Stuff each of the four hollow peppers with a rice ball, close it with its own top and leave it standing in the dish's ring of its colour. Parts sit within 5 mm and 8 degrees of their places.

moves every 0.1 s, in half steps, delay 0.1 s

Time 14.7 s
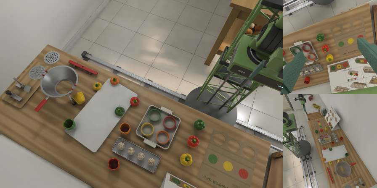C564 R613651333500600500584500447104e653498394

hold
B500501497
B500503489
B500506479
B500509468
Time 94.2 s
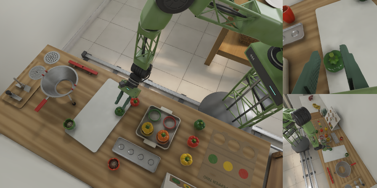C564 R469747347450555433420500560032e526600390

R488536485
R494532494
R497524497
R500514500
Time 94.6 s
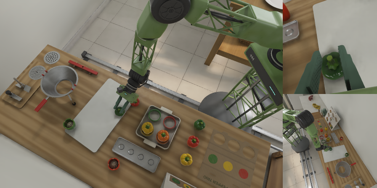C564 R468754344450555433420500560032e523606388

hold
hold
R502498499500500500480
hold
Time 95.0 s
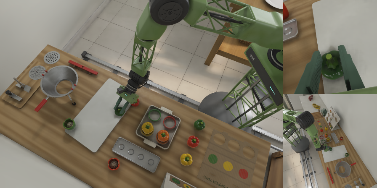C564 R468755345450555433420500560030e523607388

R500500500
hold
hold
hold
R500490500
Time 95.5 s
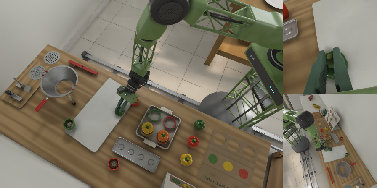C564 R468755345450555433420500560014e523607388

R497478499
R495462498
R486452497
R459440487500502500500
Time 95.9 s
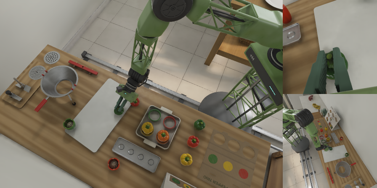C564 R466747344450555433420500560014e526600388

R428438477500504500500
R401448465500506500500
R386462460500506500500
R379478458501506502500
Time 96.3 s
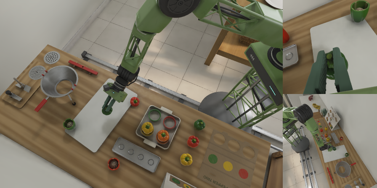C564 R446736337448555435422501563014e528596383

R375488460501506502500
R378494461500506500500
R389502463500506500500
R415506471499506503500
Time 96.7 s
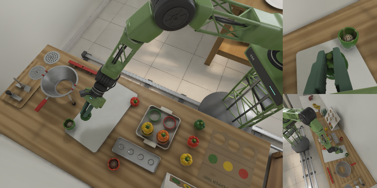C564 R420734329445556437425500566014e524607377

R443508482
R472504493
hold
R499500498
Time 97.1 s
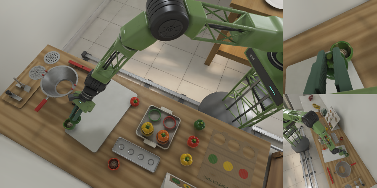C564 R413736327444555438426500567014e522612376

hold
R497498499
R485488495
R469478490
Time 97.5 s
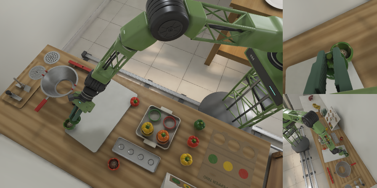C564 R411734326444555438426500567014e522612375

R457484486
R454498485
R466522489
R485540493
